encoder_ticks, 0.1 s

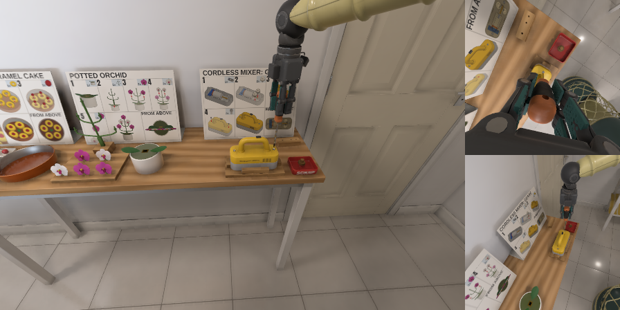R joints 142 17 44 90 -39 -74 107, 754 -45 247, 1 -1 -100, -89 -45 -1, 30. Torso joints 504. Camera 136 13 515, 78 12 -61, 16 -99 0
3669,2245,2548,3077,1606,1211,3270,30,504

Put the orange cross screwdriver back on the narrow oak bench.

3673,2244,2554,3069,1609,1199,3252,21,504
